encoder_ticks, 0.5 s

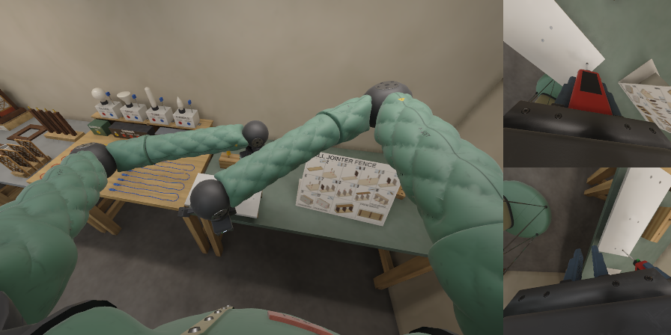R joints 87 11 -108 134 62 -88 13, 421 114 313, 26 0 -97, 89 39 24, 18. L joints 64 33 -80 114 -116 93 103, 662 27 277, 8 -1 -100, 42 -91 4, 42. Torso joints 912. Base. Camera 143 8 870, 67 4 -74, 7 -100 0
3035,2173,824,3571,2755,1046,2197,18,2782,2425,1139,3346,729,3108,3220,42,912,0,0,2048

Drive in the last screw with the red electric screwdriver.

3035,2174,825,3570,2757,1047,2194,18,2774,2425,1134,3338,718,3094,3210,32,911,0,0,2048
